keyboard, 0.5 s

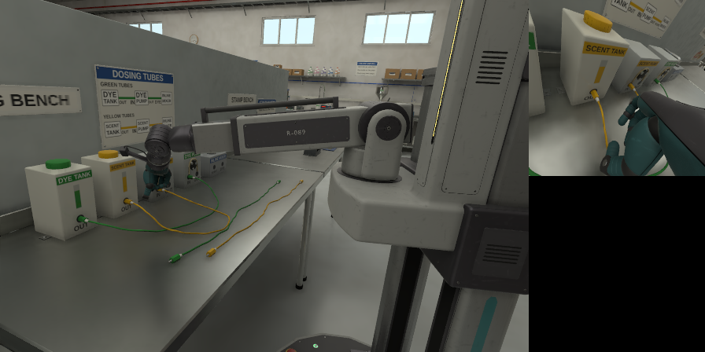R -350 336 876, -20 98 -8, -21 3 98, 12, tips 17 26 104, 17 70 105, 6 36 87, -8 31 78, -18 32 71. Base. Camera 443, 2 27 96, 100 -6 0

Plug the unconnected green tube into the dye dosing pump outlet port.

> d5 f4 s47 q19 j2 x1
